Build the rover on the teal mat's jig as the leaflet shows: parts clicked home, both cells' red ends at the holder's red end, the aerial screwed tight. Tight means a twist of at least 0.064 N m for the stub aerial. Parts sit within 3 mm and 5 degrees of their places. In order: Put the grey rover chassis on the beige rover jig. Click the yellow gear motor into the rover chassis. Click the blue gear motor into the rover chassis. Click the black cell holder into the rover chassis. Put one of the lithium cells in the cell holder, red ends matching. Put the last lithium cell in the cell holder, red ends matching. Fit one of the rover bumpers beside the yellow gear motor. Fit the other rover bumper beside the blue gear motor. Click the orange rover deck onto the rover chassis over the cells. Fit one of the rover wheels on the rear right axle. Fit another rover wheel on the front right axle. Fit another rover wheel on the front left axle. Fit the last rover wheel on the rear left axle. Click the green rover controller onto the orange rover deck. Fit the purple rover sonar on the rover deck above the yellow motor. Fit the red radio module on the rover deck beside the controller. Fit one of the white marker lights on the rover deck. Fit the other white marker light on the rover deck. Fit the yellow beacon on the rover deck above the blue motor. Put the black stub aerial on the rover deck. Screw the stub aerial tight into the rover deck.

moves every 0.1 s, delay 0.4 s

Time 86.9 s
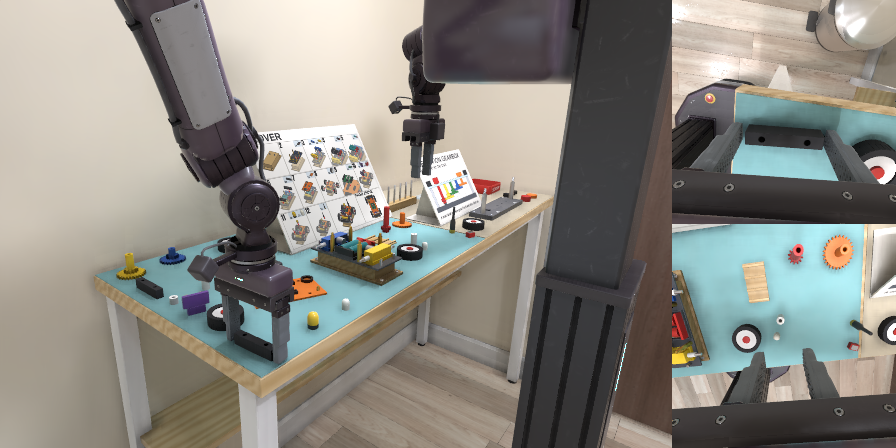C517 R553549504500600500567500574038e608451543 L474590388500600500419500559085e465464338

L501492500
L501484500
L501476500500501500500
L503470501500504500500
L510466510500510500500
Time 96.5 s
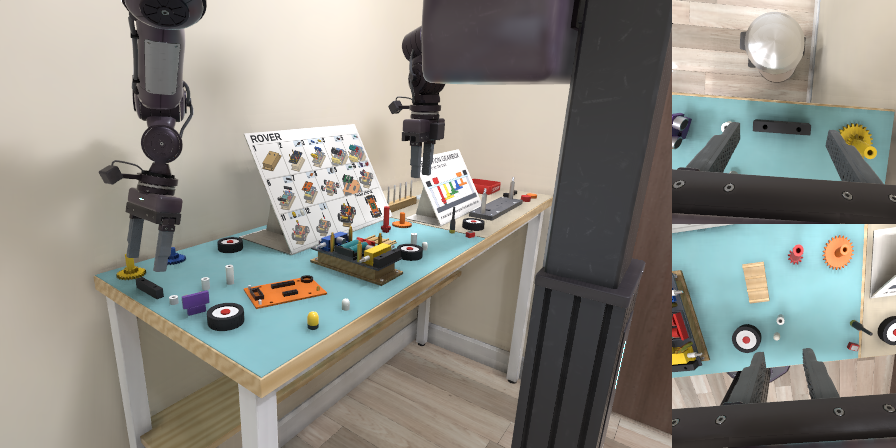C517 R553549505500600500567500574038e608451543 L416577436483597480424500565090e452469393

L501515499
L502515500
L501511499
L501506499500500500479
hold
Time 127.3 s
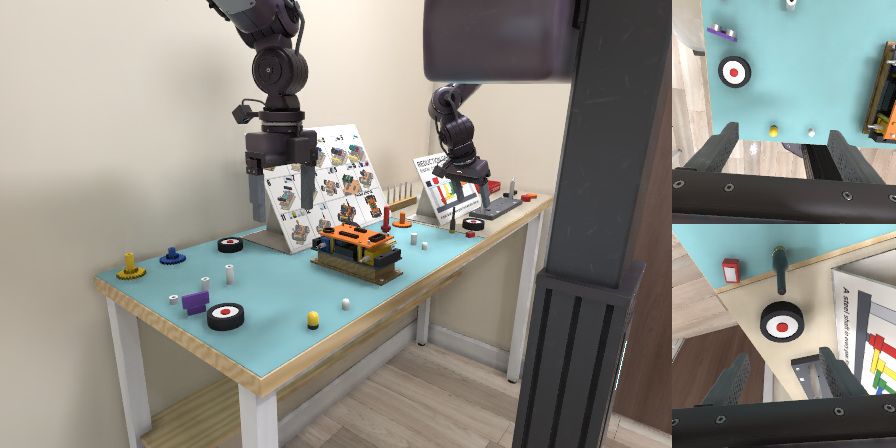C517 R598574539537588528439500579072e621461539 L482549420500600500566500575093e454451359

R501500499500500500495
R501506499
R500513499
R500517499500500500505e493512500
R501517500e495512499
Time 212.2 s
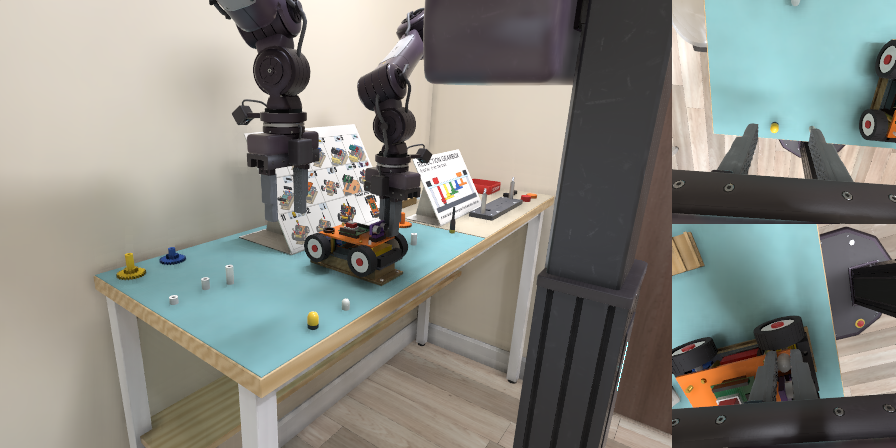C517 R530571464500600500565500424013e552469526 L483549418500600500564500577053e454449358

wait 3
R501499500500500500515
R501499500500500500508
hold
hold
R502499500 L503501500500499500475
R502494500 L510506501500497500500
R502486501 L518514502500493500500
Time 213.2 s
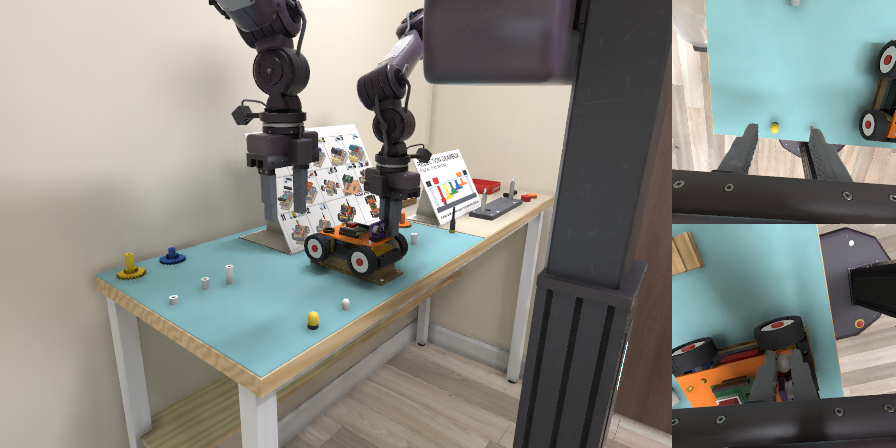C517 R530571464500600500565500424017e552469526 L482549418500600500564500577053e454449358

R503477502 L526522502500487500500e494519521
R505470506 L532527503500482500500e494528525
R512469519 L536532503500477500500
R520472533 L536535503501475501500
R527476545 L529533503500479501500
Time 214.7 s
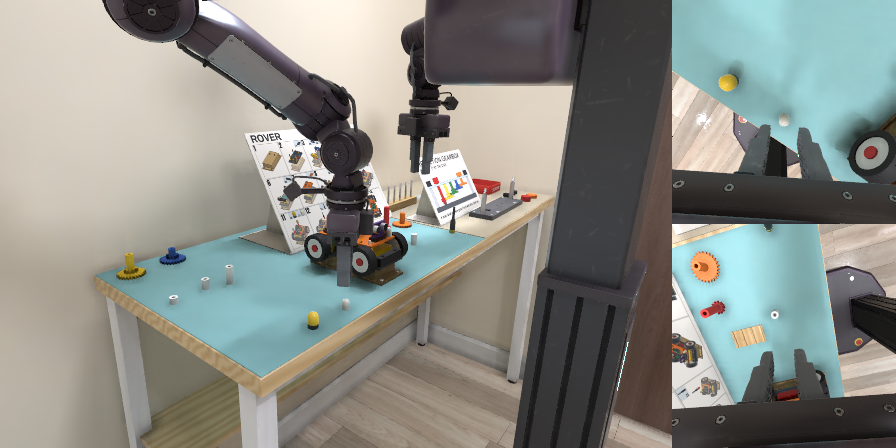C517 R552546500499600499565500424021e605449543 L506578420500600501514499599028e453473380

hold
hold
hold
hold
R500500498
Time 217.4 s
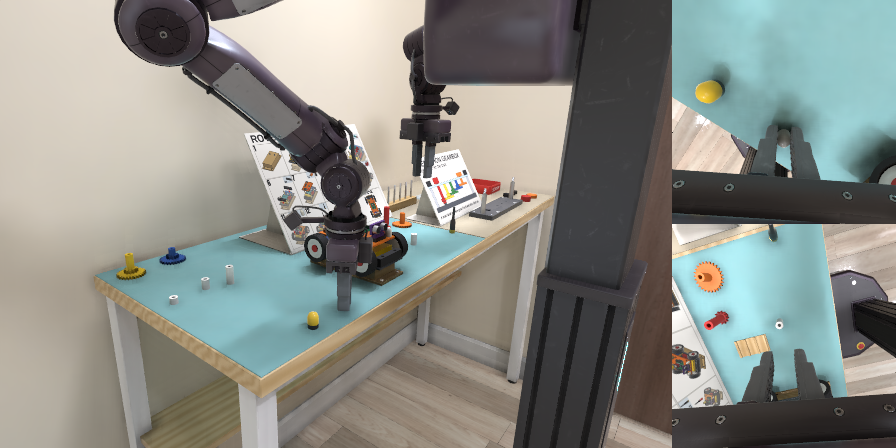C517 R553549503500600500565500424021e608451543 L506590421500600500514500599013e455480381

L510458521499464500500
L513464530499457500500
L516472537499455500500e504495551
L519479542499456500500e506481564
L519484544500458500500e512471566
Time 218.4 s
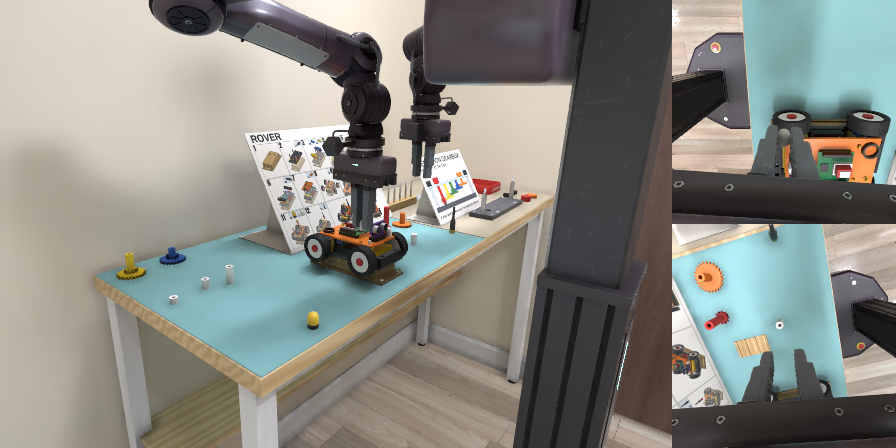C517 R553549503500600500565500424021e608451543 L516560444500600500424500565013e456467408

hold
hold
hold
L500500499
L500501499
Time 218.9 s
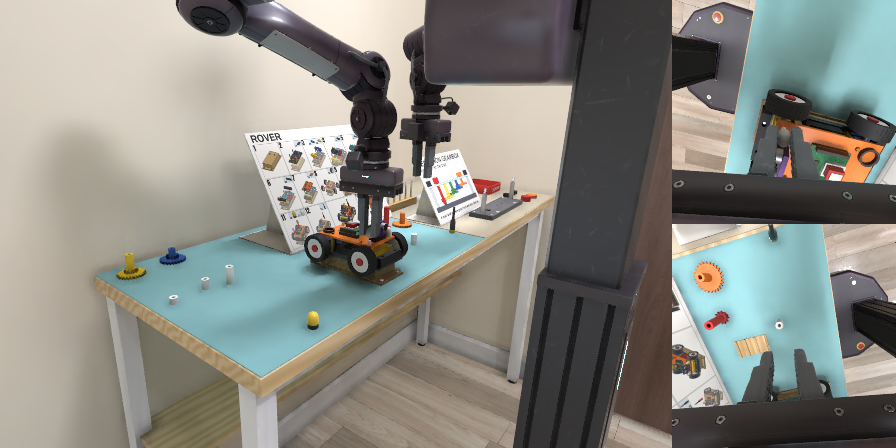C517 R553549503500600500565500424021e607451543 L519567450500600500413500549013e460468417

L500503499
L500504499
L500504499
L500504499
L500505499
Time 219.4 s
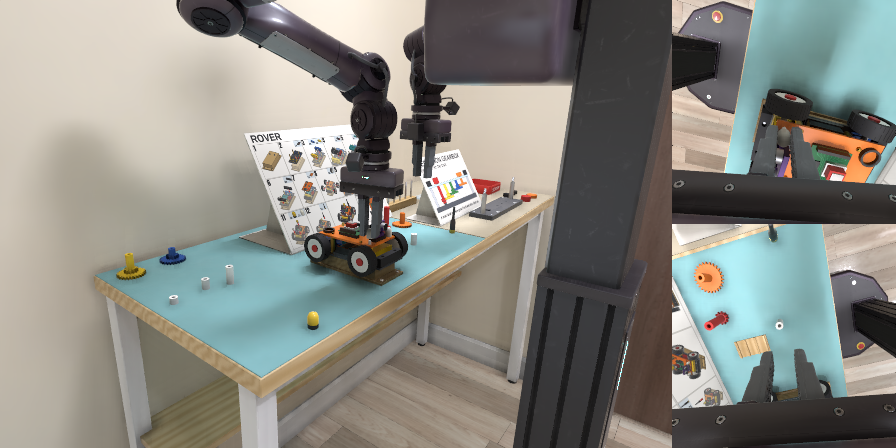C517 R553549503500600500565500424021e608451543 L519568450500600500413500550013e461468417

L500506499
L500507499
L500507499
L500506499
hold
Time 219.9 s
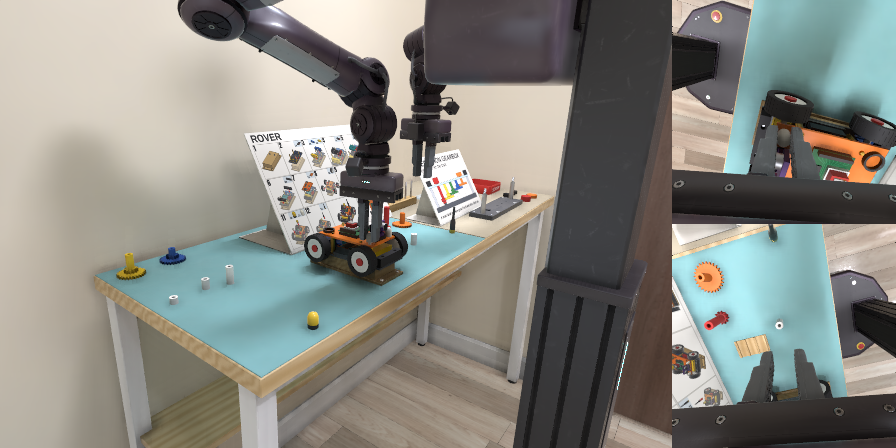C517 R553549503500600500565500424021e608451543 L519570450500600500413500550013e461470417

L500505499
L500500499
hold
hold
hold
hold
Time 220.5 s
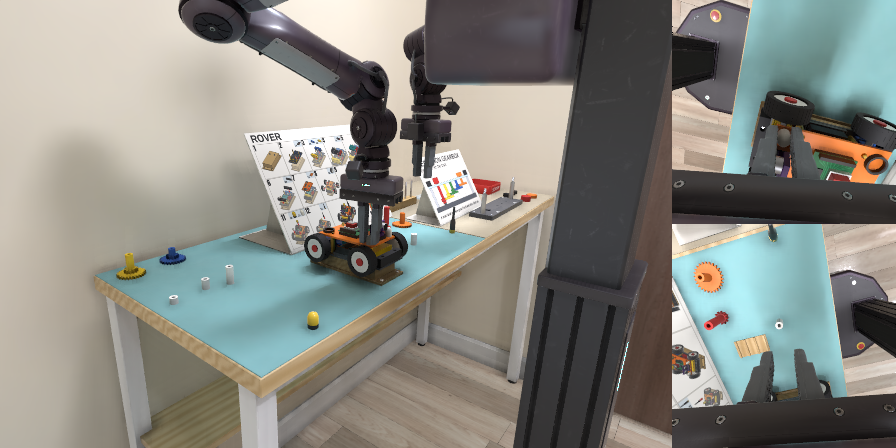C517 R553549503500600500565500424021e608451543 L519571450500600500413500550013e461470417

hold
L500500499500500500514
L500500499500500500509
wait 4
L501495498
L501488498
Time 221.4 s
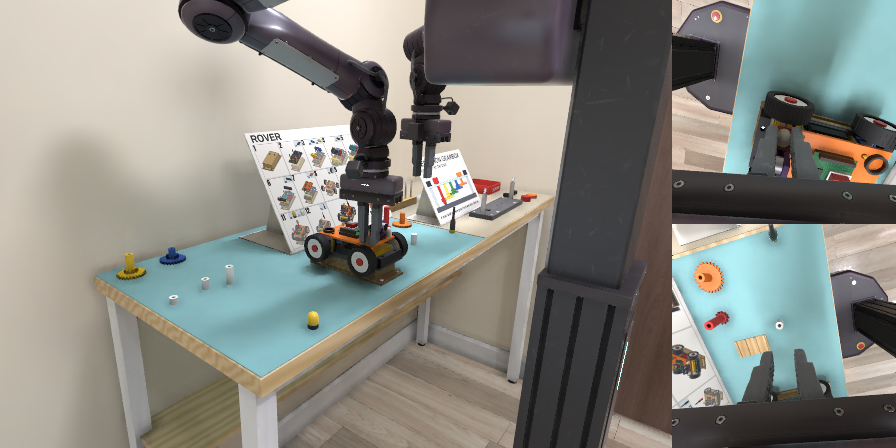C517 R553549503500600500565500424021e608451543 L519571450500600500413500550015e461470417

L500480498
L499473498500501500500
L495476489500505500500
L486487474500510500500
L479499460500516500510e481488460
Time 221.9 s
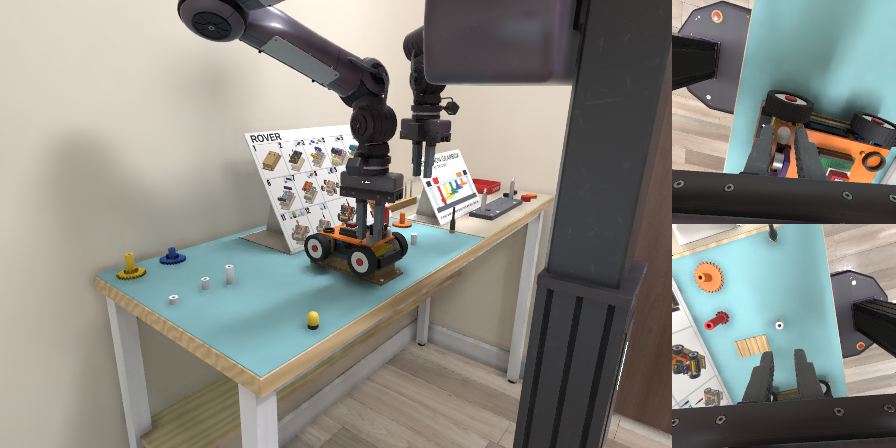C517 R553549503500600500565500424021e608451543 L519569450500600500413500550022e461469417

L474507452500521500500e483489451
L472512449500525500500
L473515448500528500500e491504425
L475516451500527500500e501513415
L477517455500524500500e511513415
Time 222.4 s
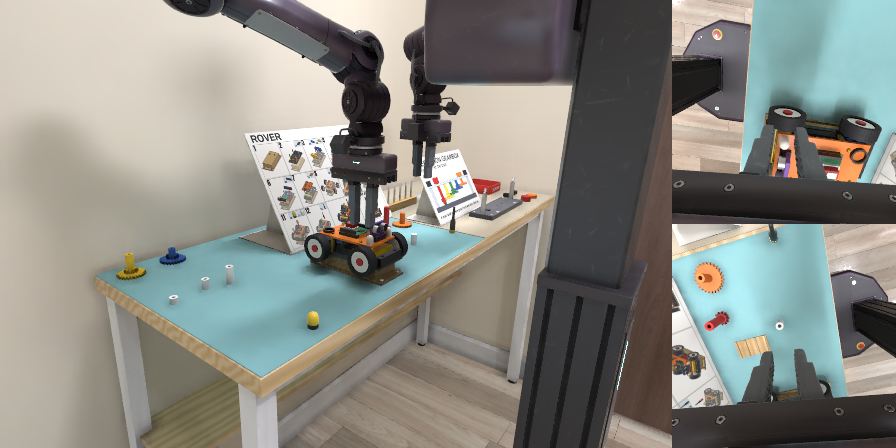C517 R553549503500600500565500424021e608451543 L513560441500600500422500562022e455462406

L480518462500519500500e517508431
L485519470500514501500e517506451
L490519481500510501500
L495517491500506500500
L498512497500503500500
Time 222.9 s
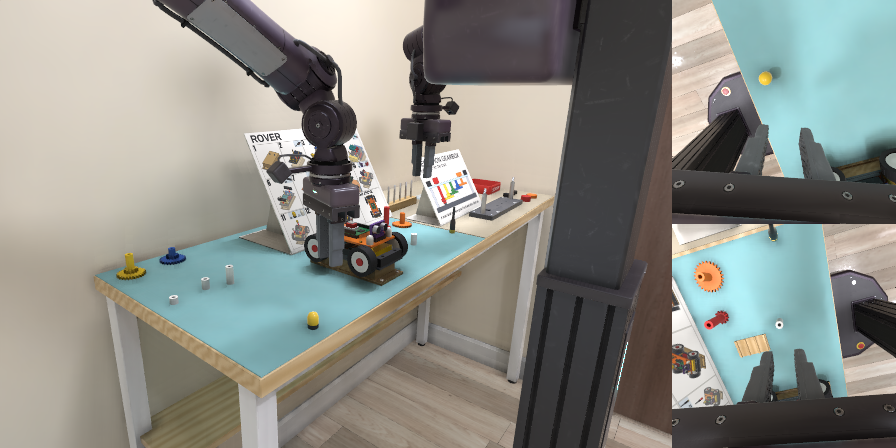C517 R553549503500600500565500424021e608451543 L499568414501600500459500591032e453464366

hold
L501500499
hold
hold
L501507499500500500495
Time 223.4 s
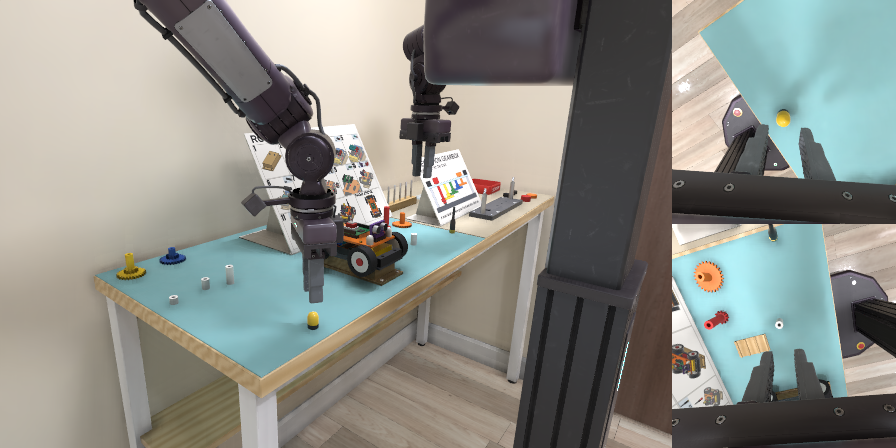C517 R553549503500600500565500424021e608451543 L494578405500600500475500597032e458467352

L501514499e501509503
L501516499e503512501
L501514499500500500505
L500514499
L500513500
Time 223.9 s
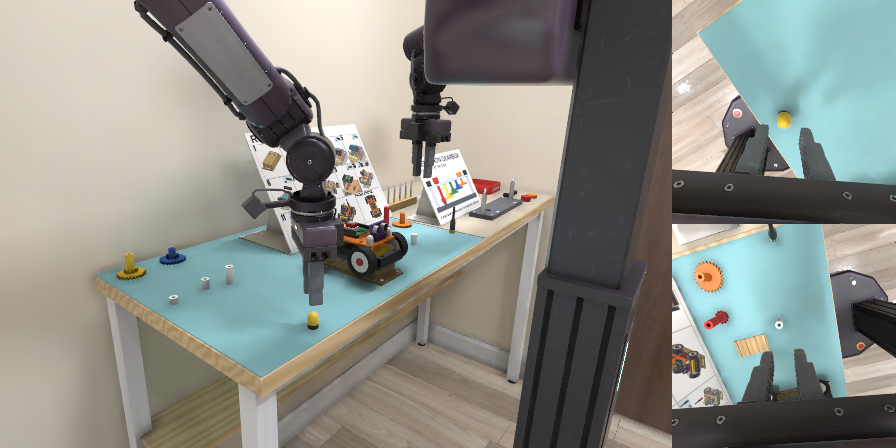C517 R553549503500600500565500424021e608451543 L494579405500600500475500597032e458467352

L501510500
L501506499500500500481
hold
hold
hold
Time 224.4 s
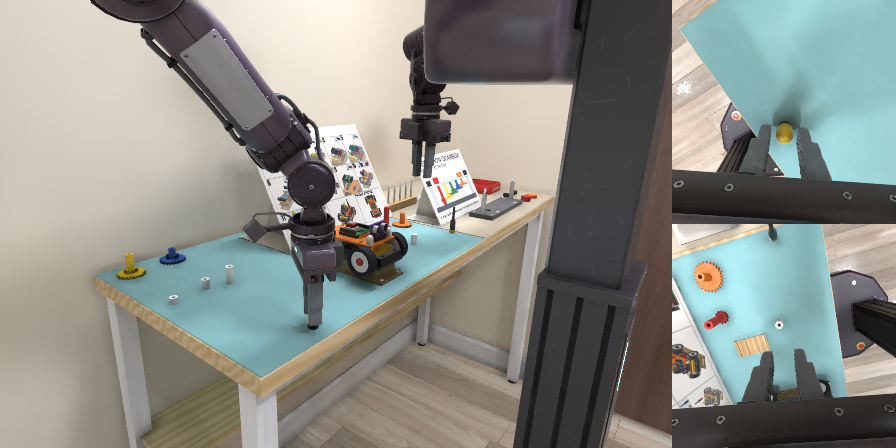C517 R553549503500600500565500424021e608451543 L494588405500600500475500597027e458472354

hold
hold
L501499500
L501491500
L500482500
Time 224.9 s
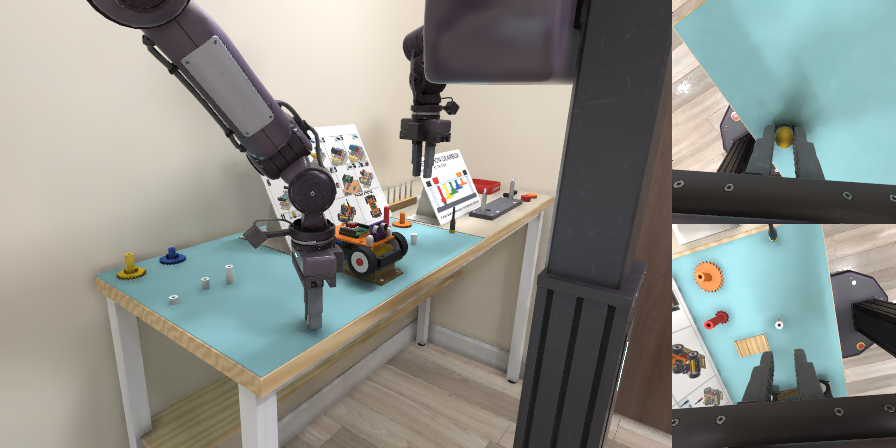C517 R553549503500600500565500424021e608451543 L494589405500600500475500597017e458473354

L500473500
L502466504
L503462518500499500500
L503462533500498500500e485494533
L504468547500498500500
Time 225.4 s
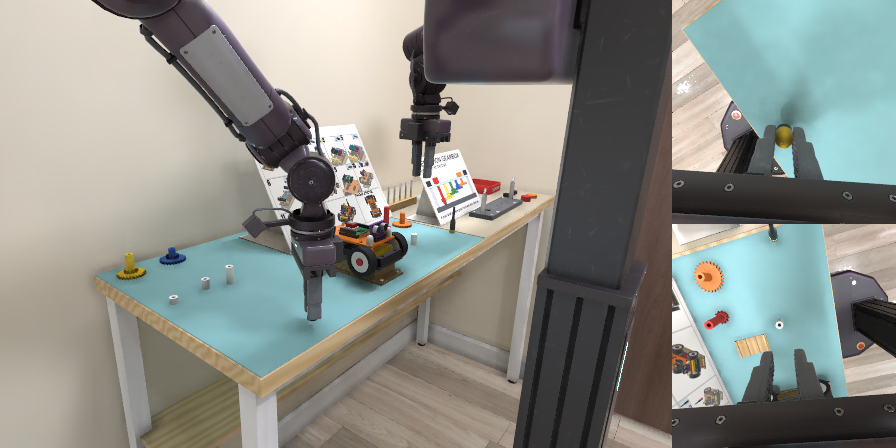C517 R553549503500600500565500424021e608451543 L494584405500600500475500597017e459471353

L505476558499498500500
L506482563499497500500
L507485563500497500500e496492572
L507487562500497500500e502479573
L506488561500497501500e508480566
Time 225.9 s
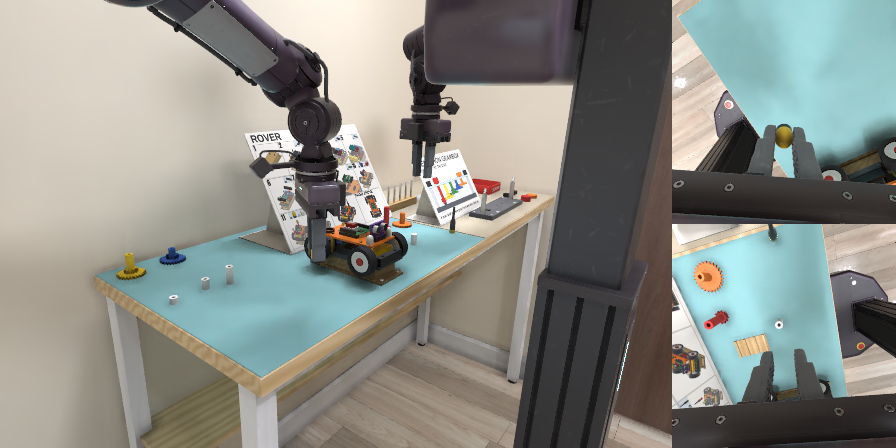C517 R553549503500600500565500424021e607451543 L495565421501600501472499596017e454467363

L506490558e513490554
L505496551501499500500e515499542
L503508536
L501520520501499500500
L500523507
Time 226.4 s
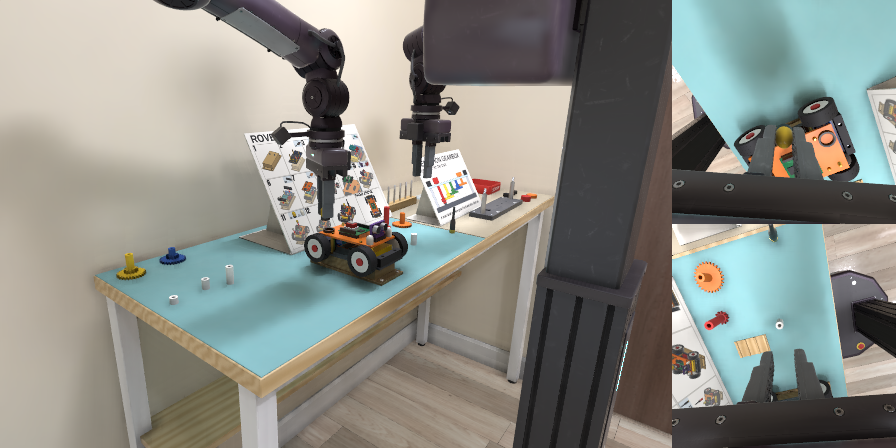C517 R553549503500600500565500424021e608451543 L498558456500600499467501594017e453462402

L500519500
L500510498
hold
hold
hold
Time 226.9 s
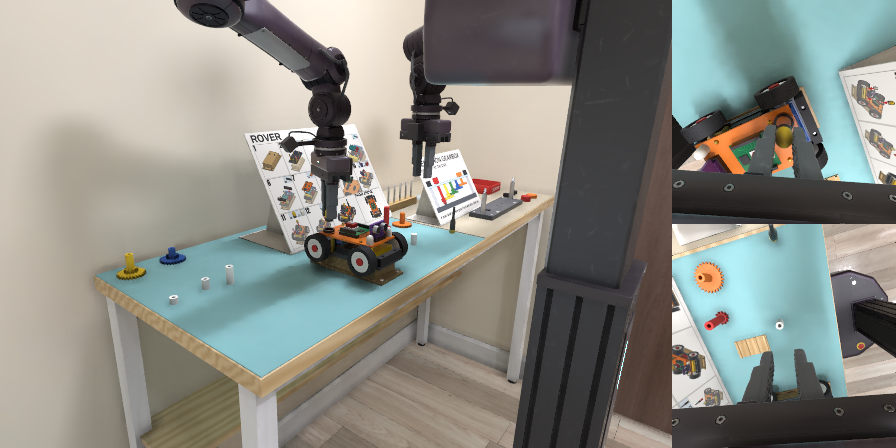C517 R553549503500600500565500424021e608451543 L499565471500600500466500594017e460466416

hold
hold
L499499498
hold
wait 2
L501501499
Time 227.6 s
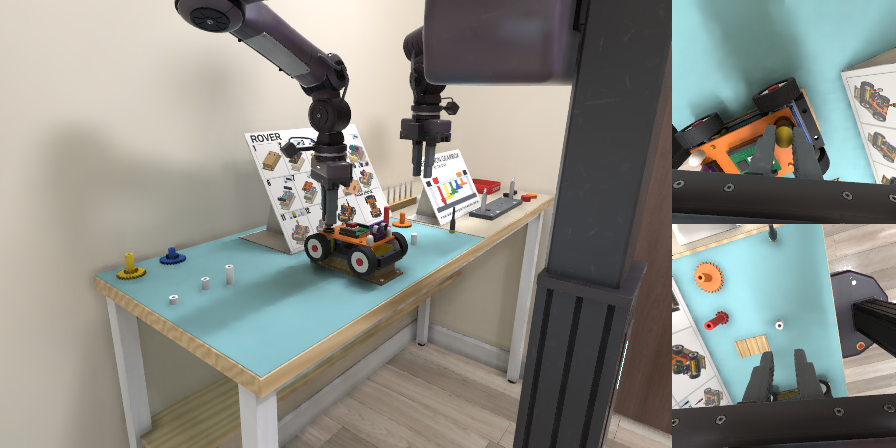C517 R553549503500600500565500424021e608451543 L499567471500600500466500594017e460467416

L501502499
L501503499
L500504499
L500505499
L501505498
L501504498
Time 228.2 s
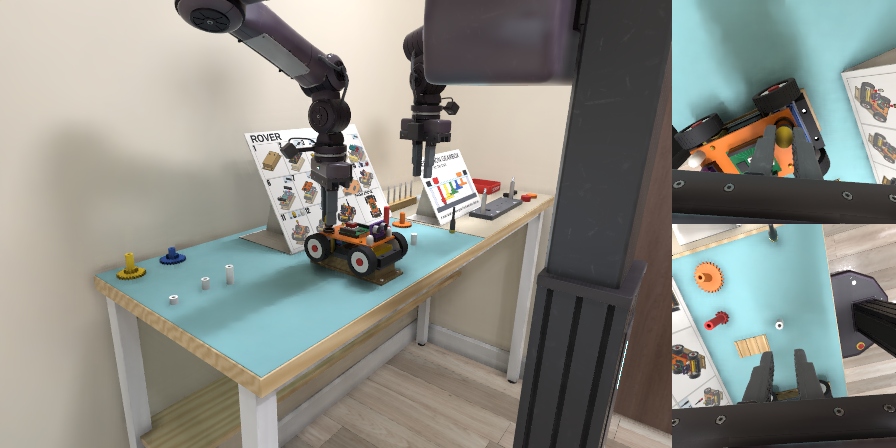C517 R553549503500600500565500424021e608451543 L499567471500600500466500594017e460467416

L501506498
L500504499
hold
L500499499
hold
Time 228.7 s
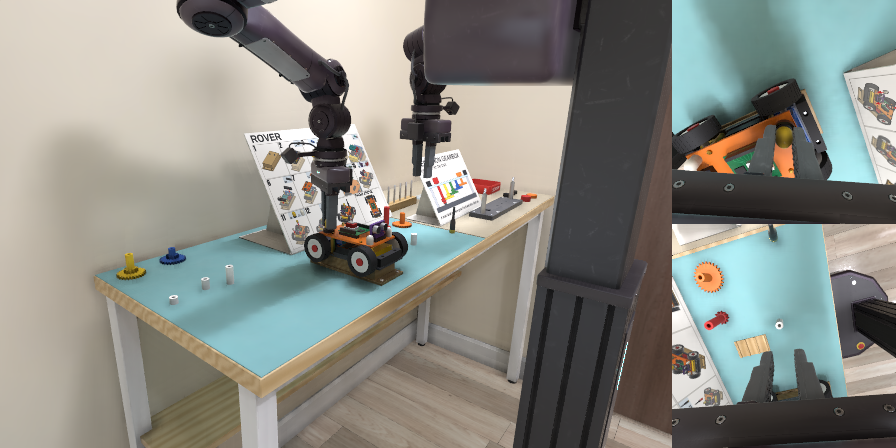C517 R553549503500600500565500424021e608451543 L499570470500600500466500594017e460469417

hold
hold
hold
hold
L500500499500500500515
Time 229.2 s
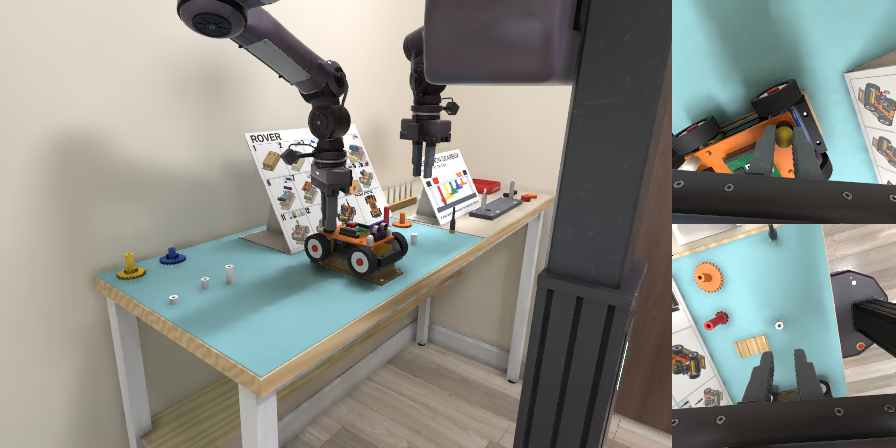C517 R553549503500600500565500424021e608451543 L499570470500600500466500594017e460469416

L500500499500500500510
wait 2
R501500500500500500507 L501498498
R506502504 L501491498
R513506509 L500484499
R520510515500501500500 L500476497
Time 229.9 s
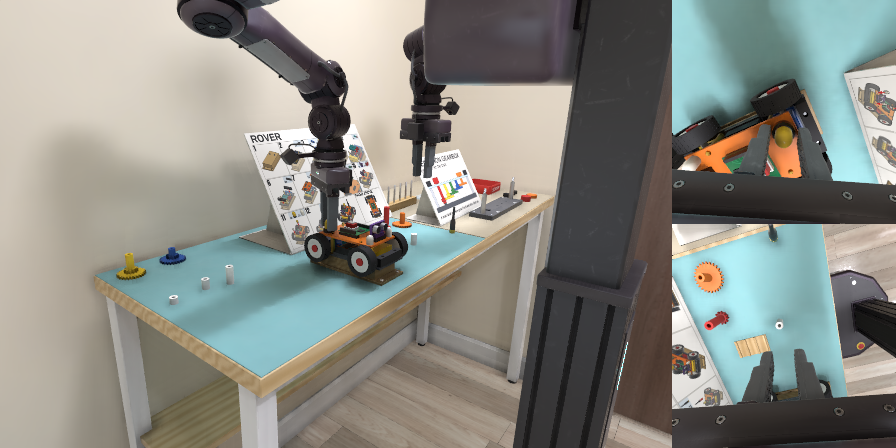C517 R553549503500600500565500424021e608451543 L499570471500600500466500594032e460469417

R525512521500502500500 L499472492
R530515526 L494472480e489482482
R534518529501502500500 L489476465e485472472
R533518527501503500500 L485481452e484474460
R530518525 L484484445e485484448
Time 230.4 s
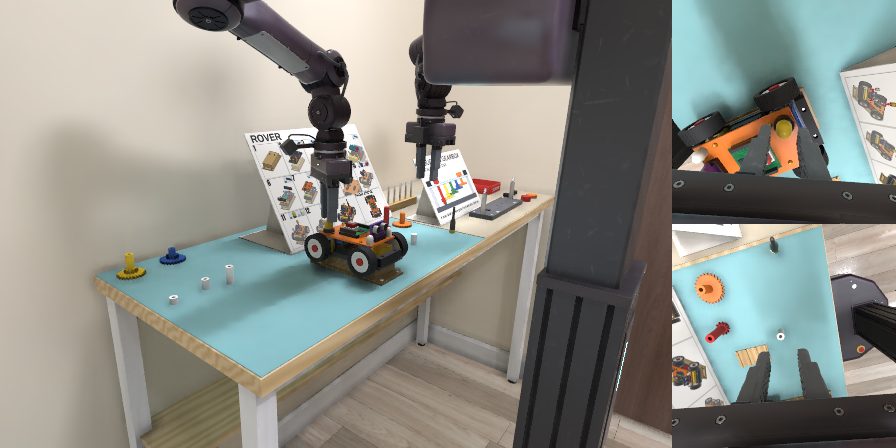C517 R558552508500600499564500423028e617452541 L499564470500600500466500594027e459466416

R524518520500501500500 L483485443e489488442
R518517515500501500500 L482485445
R511516509 L484487449
R505514504 L486490453
R501507501 L488495460
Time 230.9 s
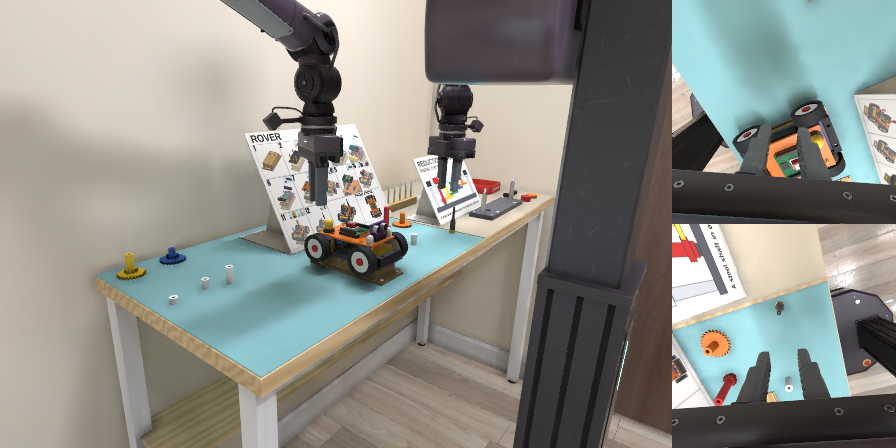C517 R575562523500600500561500421028e639455531 L493552451500600500466500594027e451454396

L490500468
L494506479
L497511488
R501500500 L499508495
hold
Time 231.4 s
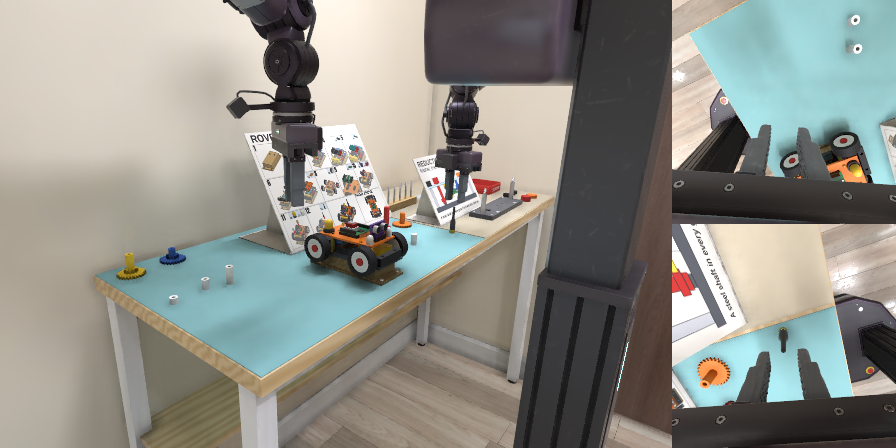C517 R580569528500600499561500420028e641456529 L484546424500600500466500594027e452451363

hold
hold
hold
hold
R500508499501500500495
